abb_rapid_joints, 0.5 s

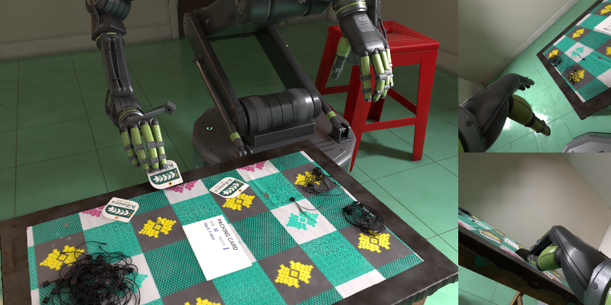R joints -46 42 5 92 36 46 6, 314 -435 435, 84 3 -54, 54 2 84, 0, tips 16 39 124, 22 51 126, 4 50 125, -13 48 122, -28 49 110. L joints 19 -6 -51 123 -19 -115 40, 358 -25 553, 0 0 -100, -100 0 0, 96, tips 15 12 123, 21 -106 124, 4 -106 125, -13 -107 122, -28 -104 102. Torso joints 75. Camera 976 -563 901, -77 32 -55, 39 92 0
T_ROB_R: MoveAbsJ [-46.0,41.6,5.5,92.1,35.7,45.5,6.2], vmax, fine, tool0;
T_ROB_R: g_MoveTo 0.0;
T_ROB_R: Set_thumb [15.8,39.1,124.1];
T_ROB_R: Set_index [21.5,50.6,125.7];
T_ROB_R: Set_middle [4.5,49.9,124.7];
T_ROB_R: Set_ring [-12.8,47.7,122.1];
T_ROB_R: Set_little [-28.0,49.3,109.6];
T_ROB_L: MoveAbsJ [19.2,-5.5,-50.6,123.5,-18.9,-114.8,40.4], vmax, fine, tool0;
T_ROB_L: g_MoveTo 96.0;
T_ROB_L: Set_thumb [15.1,12.0,123.1];
T_ROB_L: Set_index [21.1,-105.6,124.2];
T_ROB_L: Set_middle [4.0,-106.2,125.3];
T_ROB_L: Set_ring [-12.6,-106.9,121.5];
T_ROB_L: Set_little [-28.2,-104.4,102.2];
Set_torso [75.0];

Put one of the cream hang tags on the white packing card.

T_ROB_R: MoveAbsJ [-35.8,41.0,6.6,97.8,39.2,27.1,1.7], vmax, fine, tool0;
T_ROB_R: Set_thumb [16.3,53.4,118.6];
T_ROB_R: Set_index [20.5,41.4,122.7];
T_ROB_R: Set_middle [4.7,48.0,123.2];
T_ROB_R: Set_ring [-11.8,44.7,121.1];
